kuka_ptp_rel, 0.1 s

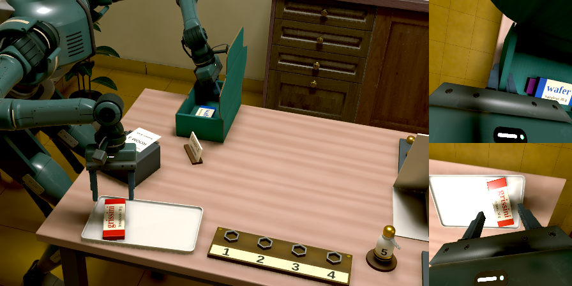R joints 127 87 -123 101 -99 93 87, 389 -527 81, 6 -19 -98, -96 -28 0, 71. L joints 96 28 -105 99 -112 68 74, 539 80 25, 43 -4 -90, -7 -100 0, 9. Torso joints 278. Base. Camera 781 -1567 977, -13 82 -56, 98 18 4

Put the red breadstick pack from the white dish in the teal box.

L: GRIP(0.0)
